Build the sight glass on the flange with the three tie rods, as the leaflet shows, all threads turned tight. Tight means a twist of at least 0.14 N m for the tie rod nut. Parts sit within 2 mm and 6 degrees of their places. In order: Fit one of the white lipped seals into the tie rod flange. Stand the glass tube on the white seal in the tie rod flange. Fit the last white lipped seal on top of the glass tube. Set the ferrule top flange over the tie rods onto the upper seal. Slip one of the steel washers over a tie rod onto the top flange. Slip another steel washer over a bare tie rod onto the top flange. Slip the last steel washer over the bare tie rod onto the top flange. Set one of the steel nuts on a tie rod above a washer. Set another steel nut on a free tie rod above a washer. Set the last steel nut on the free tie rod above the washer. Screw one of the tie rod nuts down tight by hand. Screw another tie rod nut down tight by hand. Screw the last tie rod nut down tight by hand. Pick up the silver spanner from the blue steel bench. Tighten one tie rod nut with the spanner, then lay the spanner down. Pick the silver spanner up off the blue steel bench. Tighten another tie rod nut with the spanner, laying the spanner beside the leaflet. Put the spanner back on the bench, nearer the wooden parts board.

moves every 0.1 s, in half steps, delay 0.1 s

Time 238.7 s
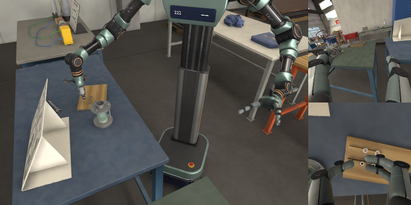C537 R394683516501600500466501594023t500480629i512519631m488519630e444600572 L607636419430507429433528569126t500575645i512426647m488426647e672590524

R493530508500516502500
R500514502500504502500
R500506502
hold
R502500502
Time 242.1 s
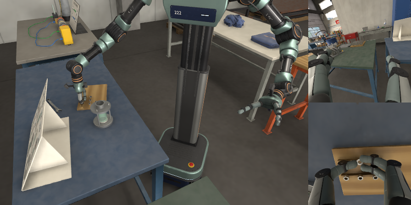C537 R392693518500600500484500599005t500487630i512508631m488509631e446601566 L607636419430507429433528569126t500575645i512426647m488426647e672590524

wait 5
R500498502
R500494502
R500488502
R502482502
R504472498500498500500
R509456489500492500500
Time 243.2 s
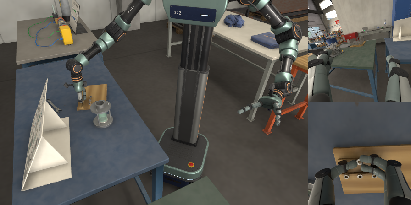C537 R392691519500600500484500599005t500487630i512508631m488509631e446601568 L607636419430507429433528569126t500575645i512426647m488426647e672590524

R522444471500478498500
R540436447500458496500
R557436424500442496500
R566438408498434496500
R567442406498430498500
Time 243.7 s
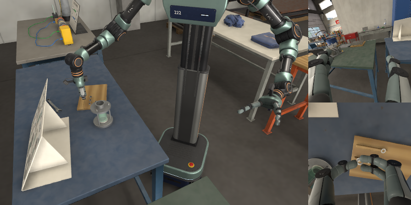C537 R398679510502600500462500593005t500487630i512508631m488509631e446601569 L607636419430507429433528569126t500575645i512426647m488426647e672590524

R567446404498428498500
R569452402498426500500
R571458401498422502500
R571474405498424502500
R564494414498432504500
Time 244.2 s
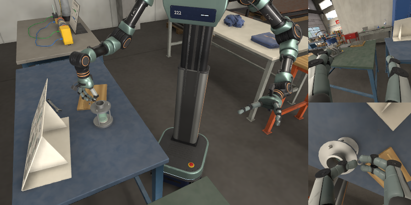C537 R418664481502600500409502542005t500487630i512508631m488509631e456606550 L607636419430507429433528569126t500575645i512426647m488426647e672590524

R546510437498448504500
R522516471500474502500
R504514498
hold
R498502504
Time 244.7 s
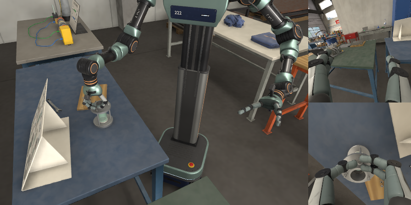C537 R428665467500600501400500506005t500487630i512508631m488509631e464607538 L607637419430507429433528569126t500575645i512426647m488426647e672590524

R498500502
hold
hold
hold
hold
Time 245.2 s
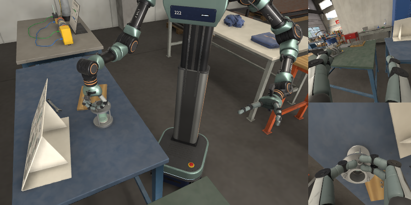C537 R428666467500600500400500506005t500487630i512508631m488509631e464607538 L607636419430507429433528569126t500575645i512426647m488426647e672590524

hold
hold
R500502504500492500500
R500504506500486500500
R500504506500490500500
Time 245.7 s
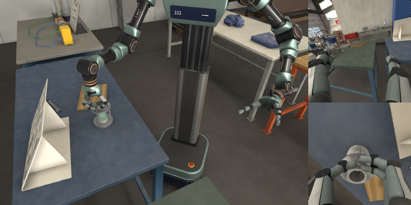C537 R428666467500600500400500504005t500487630i512508631m488509631e464607538 L607636419430507429433528569126t500575645i512426647m488426647e672590524

R500504504
hold
hold
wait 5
R500498500
hold
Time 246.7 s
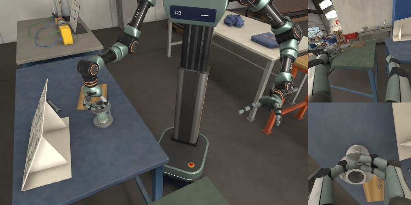C537 R428667468500600500400500500005t500487630i512508631m488509631e464607538 L607636419430507429433528569126t500575645i512426647m488426647e672590524

hold
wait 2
R500500504
R500502504
R498504502
R498504502
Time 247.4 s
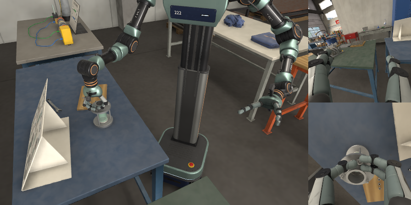C537 R428668468500600500400500500005t500487630i512508631m488509631e465607538 L607636419430507429433528569126t500575645i512426647m488426647e672590524

R500504502
R502506502
hold
hold
hold
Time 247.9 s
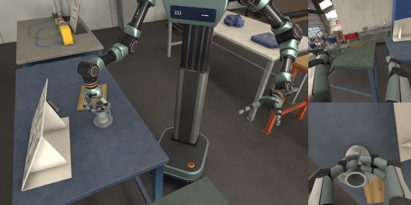C537 R428669467500600500400500500005t500487630i512508631m488509631e465607538 L607636419430507429433528569126t500575645i512426647m488426647e672590524

Rt500503498i500498498m500498498
Rt500499499i500503499m500503499
Rt500495500i500509500m500508500
Rt500493500i500511500m500510500
hold
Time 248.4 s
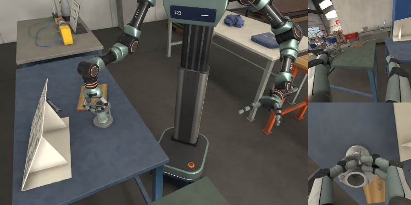C537 R428669467500600500400500500011t500484629i512512630m488513630e465607538 L607636419430507429433528569126t500575645i512426647m488426647e672590524

hold
hold
hold
R498488504
R495468508500502500500
R482460531500518498500
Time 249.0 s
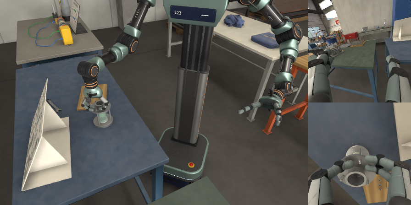C537 R428668468500600500400500500023t500480629i512519630m488519630e465607538 L607636419430507429433528569126t500575645i512426647m488426647e672590524

R459466567500544496500
R443484596500562496500
R434504610502570496500
R434520612502574496500
R434530614502574498500
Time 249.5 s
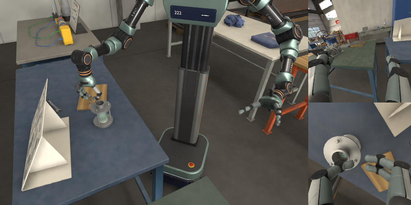C537 R417663485502600500408502540023t500480629i512519630m488519630e454606555 L607636419430507429433528569126t500575645i512426647m488426647e672590524

R436538608502572500500
R437544606502570500500
R437550604500570502500
R439558598500566504500
R446566585500556504500
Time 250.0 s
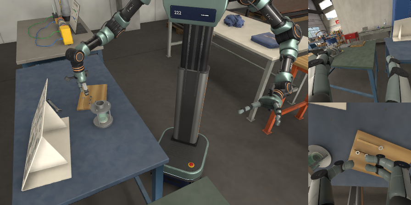C537 R399674514503600500453501588023t500480629i512519630m488519630e443598577 L607636419430507429433528569126t500575645i512426647m488426647e672590524

R462570558500540504500
R480560531502524504500
R493540512
R500518502
R502506502
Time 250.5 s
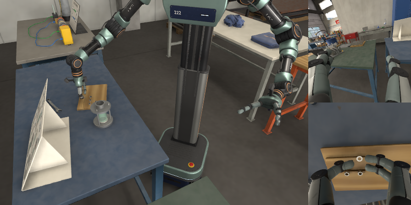C537 R390690528501600500484500599023t500480629i512519630m488519630e444599576 L607636419430507429433528569126t500575645i512426647m488426647e672590524

hold
hold
hold
hold
hold
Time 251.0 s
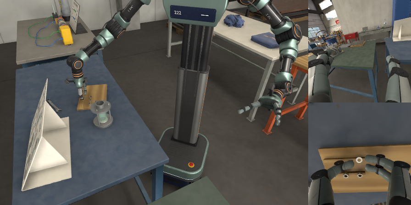C537 R390691528500600500484500599023t500480629i512519630m488519630e444599576 L607636419430507429433528569126t500575645i512426647m488426647e672590524

R502498500
hold
R504498500
hold
hold
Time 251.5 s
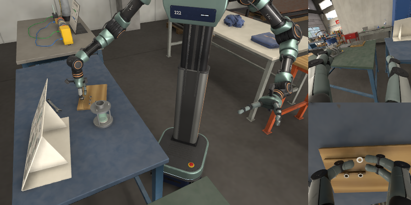C537 R390691527500600500484500599023t500480629i512519630m488519630e444599576 L607636419430507429433528569126t500575645i512426647m488426647e672590524

hold
R500504500
R502510500
R502512500
R500510502
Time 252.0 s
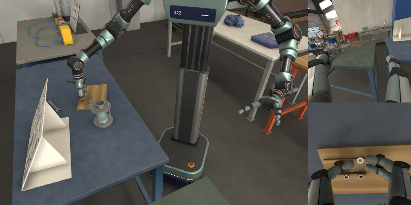C537 R390692527500600500484500599023t500480629i512519630m488519630e444600575 L607636419430507429433528569126t500575645i512426647m488426647e672590524

R500504502
hold
hold
Rt500504501i500496500m500496500
Rt500505500i500495500m500495500
hold
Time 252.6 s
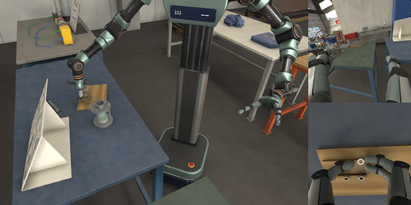C537 R391693527500600500484500599019t500482629i512518630m488518630e445600574 L607636419430507429433528569126t500575645i512426647m488426647e672590524

R500500504t500503500i500495500m500495500
Rt500502501i500495500m500495500
Rt500502501i500495500m500495500
Rt500503501i500495500m500495500
Rt500503500i500495500m500495500
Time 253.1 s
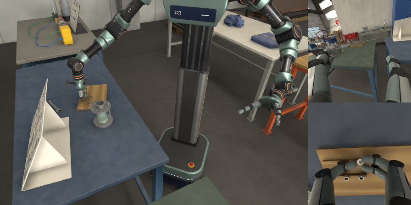C537 R390693527500600500484500599008t500486629i512511630m488511631e445600574 L607636419430507429433528569126t500575645i512426647m488426647e672590524

Rt500504500i500495500m500495500
Rt500499500i500497500m500497500
Rt500502499i500499499m500498499
Rt500503498i500498498m500498498
Rm500498498
Rt500505498i500497498m500497498
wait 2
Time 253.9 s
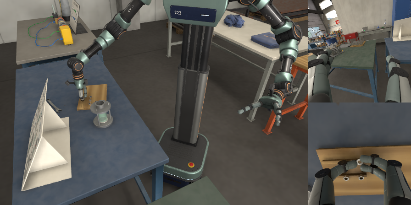C537 R390693527500600500484500599005t500487629i512509631m488509631e445600574 L607636419430507429433528569126t500575645i512426647m488426647e672590524

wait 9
R500496502
R500490502
R500484502
R502480500498498500500
R511474491498490498500
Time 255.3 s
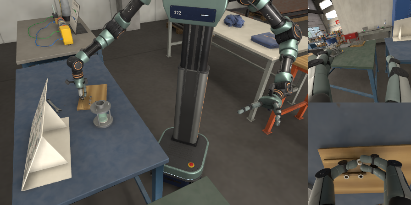C537 R390691527500600500484500599005t500487630i512509631m488509631e444600575 L607636419430507429433528569126t500575645i512426647m488426647e672590524

R522468477500476498500
R537468452500450498500
R553472431498428496500
R564468418498414496500
R566460416498408496500
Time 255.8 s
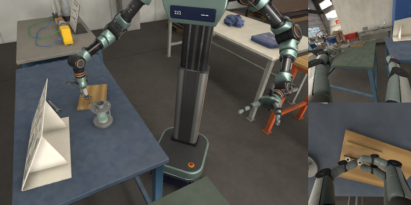C537 R400684515503600500444502583005t500487630i512509631m488509631e446601575 L607636419430507429433528569126t500575645i512426647m488426647e672590524

R566452416498404498500
R564444420498404500500
R561438424496404502500
R559436426496406504500
R548450441498422504500
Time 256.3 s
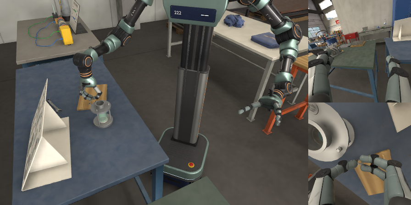C537 R417670493502600500400502508005t500487630i512508631m488509631e453606564 L607636419430507429433528569126t500575645i512426647m488426647e672590524

R537468456500440502500
R519492479500466502500
R506506496
R500508504
R498504504
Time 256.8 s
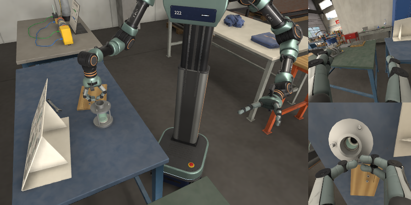C537 R423665485500600500404500471005t500487630i512508631m488509631e458609557 L607636419430507429433528569126t500575645i512426647m488426647e672590524

hold
hold
hold
hold
hold
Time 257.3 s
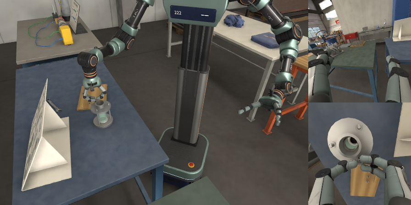C537 R423666485500600500404500472005t500487630i512508631m488509631e458609557 L607636419430507429433528569126t500575645i512426647m488426647e672590524

R498500504
hold
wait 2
R502502504
R502506506
R500506504
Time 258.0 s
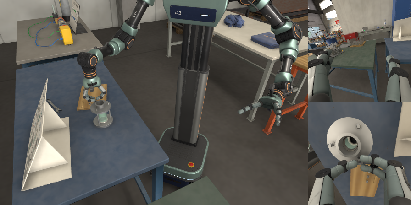C537 R423666485500600500404500472005t500487630i512508631m488509631e458609557 L607636419430507429433528569126t500575645i512426647m488426647e672590524

R500504502
hold
R500500502
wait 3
R502498502
R502498500
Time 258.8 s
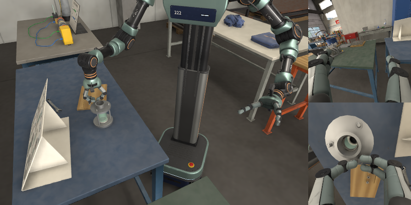C537 R423668486500600500404500472005t500487630i512508631m488509631e459609557 L607636419430507429433528569126t500575645i512426647m488426647e672590524

hold
hold
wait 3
R500500502
R502502502
R502504502
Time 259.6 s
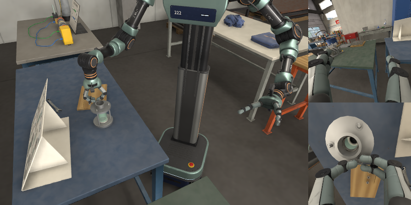C537 R423668485500600500404500472005t500487630i512508631m488509631e459610557 L607636419430507429433528569126t500575645i512426647m488426647e672590524

R500504502
R500504502
R500504502
hold
hold
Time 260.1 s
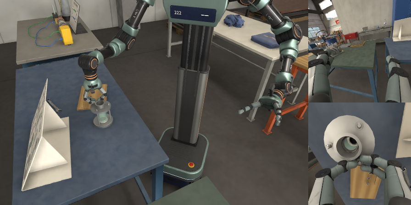C537 R423669485500600500404500472005t500487630i512508631m488509631e459610556 L607636419430507429433528569126t500575645i512426647m488426647e672590524

hold
Rt500503498i500498499m500498499
Rt500499498i500503499m500503499
Rt500494500i500508500m500508500
Rt500493501i500510500m500510500
Rt500494500
Rt500497500
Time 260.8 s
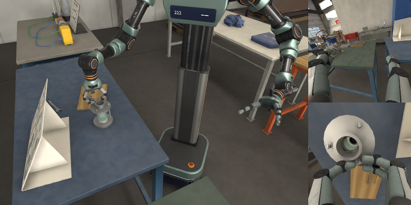C537 R423669485500600500404500472015t500483630i512514631m488514631e459610557 L607636419430507429433528569126t500575645i512426647m488426647e672590524

hold
hold
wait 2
R500488502500498500500
R500470502500496500500
R493466508500476500500
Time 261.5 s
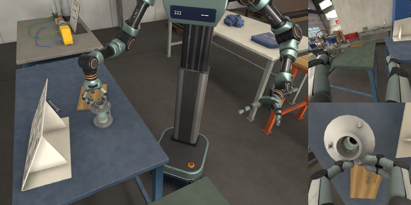C537 R423669485500600500404500471022t500480630i512519631m488519631e459610557 L607636419430507429433528569126t500575645i512426647m488426647e672590524

R485476519498442500500
R480494527500416498500
R476508532500402498500
R474518532500398498500
R471524536498396500500
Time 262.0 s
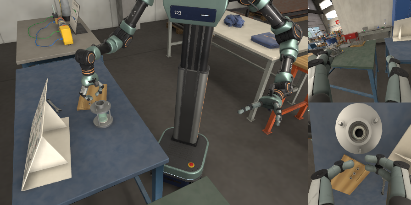C537 R419665490501600500435500424022t500480630i512519631m488519631e454607561 L607636419430507429433528569126t500575645i512426647m488426647e672590524

R471528536498396500500
R473532538498394500500
R473532538498396500500
R471536540498394502500
R469540540498396502500
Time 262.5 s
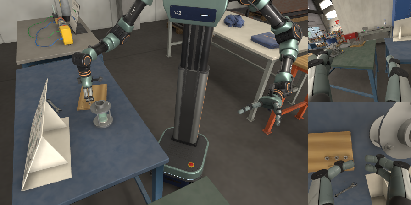C537 R412673499502600500525499403022t500480630i512519631m488519631e451605568 L607636419430507429433528569126t500575645i512426647m488426647e672590524

R471542542500400502500
R473546538500410502500
R478552531500428502500
R487548519500452502500
R495532510500478502500
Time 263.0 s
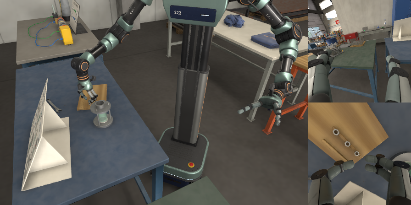C537 R404686509501600500589499455022t500480630i512519631m488519631e450604570 L607636419430507429433528569126t500575645i512426647m488426647e672590524

R500516504
R500506502
R500502502
R502500502
hold
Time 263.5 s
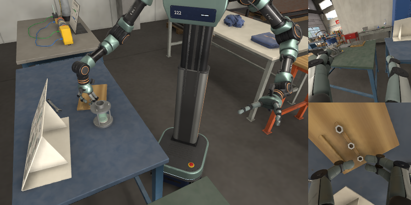C537 R403691510500600500593500464022t500480630i512519631m488519631e451605568 L607636419430507429433528569126t500575645i512426647m488426647e672590524

hold
hold
R500504500
R500510500
R502510500
R502508500
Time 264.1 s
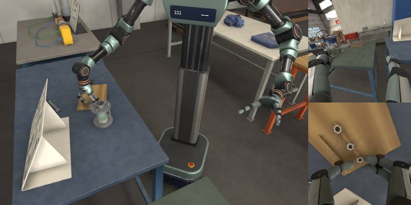C537 R403692510500600500593500464022t500480630i512519631m488519631e451606567 L607636419430507429433528569126t500575645i512426647m488426647e672590524

R500504500
hold
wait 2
Rt500506500i500495500m500495500
hold
Ri500495500m500495500
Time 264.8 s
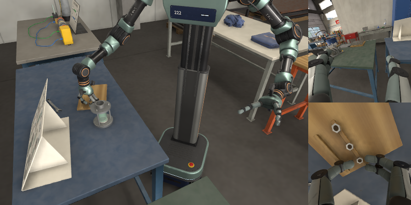C537 R403693510500600500593500464022t500480630i512519631m488519631e452606566 L607636419430507429433528569126t500575645i512426647m488426647e672590524

Rt500503500i500495500m500495500
Rt500503500i500495500m500494500
Ri500495500m500494499
Rt500498500i500500499m500493499
R500500504i500501499m500493498
